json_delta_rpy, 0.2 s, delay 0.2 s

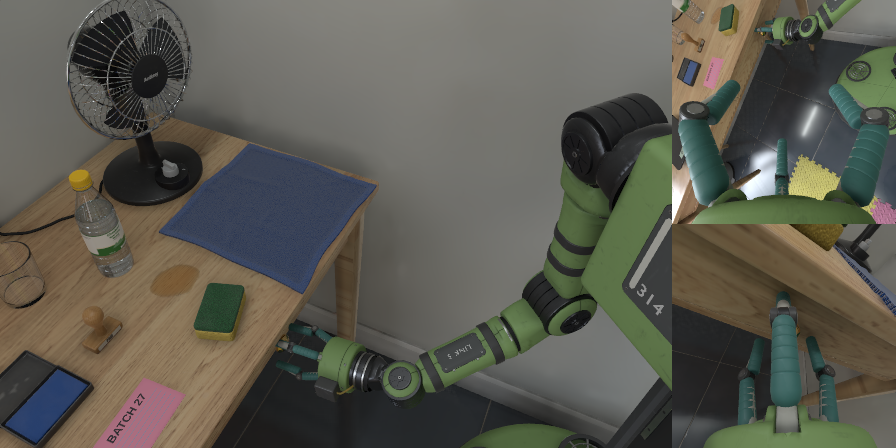R 474 -360 673, 70 -70 -15, -25 -44 86, 66. L 412 67 928, 1 -77 -64, -100 1 -3, 102. Camera 561 197 1523, -23 -67 -70, -95 32 0

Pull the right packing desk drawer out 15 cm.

{"right": {"grip": 0.25}}
